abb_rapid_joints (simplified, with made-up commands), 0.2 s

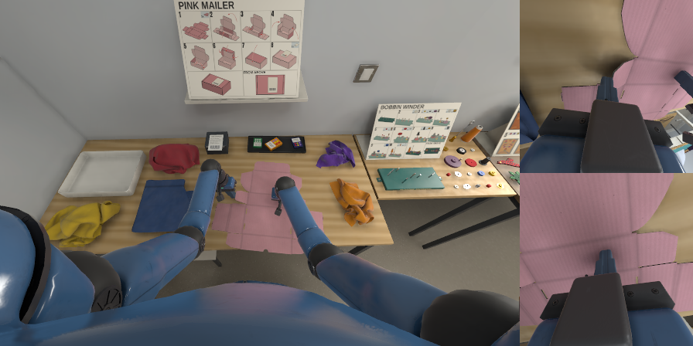R joints -21 18 60 -5 -67 22, 548 -55 17, 21 0 -98, 0 -100 0, 0. L joints 3 19 64 17 -84 -5, 540 177 47, 0 -29 -96, -1 -96 29, 0. Torso joints 805. Base. Camera 98 7 918, 55 5 -83, 9 -100 0
T_ROB_R: MoveAbsJ [-20.9,18.2,60.2,-4.8,-67.1,22.4], v10, fine, tool0;
T_ROB_R: g_MoveTo 0.0;
T_ROB_L: MoveAbsJ [3.1,18.7,64.0,16.6,-83.8,-5.3], v10, fine, tool0;
T_ROB_L: g_MoveTo 0.0;
Set_torso [804.5];
Set_base [0.0,0.0,0.0];

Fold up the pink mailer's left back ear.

T_ROB_R: MoveAbsJ [-20.7,18.4,58.8,-4.5,-66.1,22.3], v30, fine, tool0;
T_ROB_R: g_MoveTo 1.2;
T_ROB_L: MoveAbsJ [4.4,19.1,62.7,23.1,-84.0,-7.6], v150, fine, tool0;
T_ROB_L: g_MoveTo 0.3;
Set_base [-0.1,0.0,0.0];
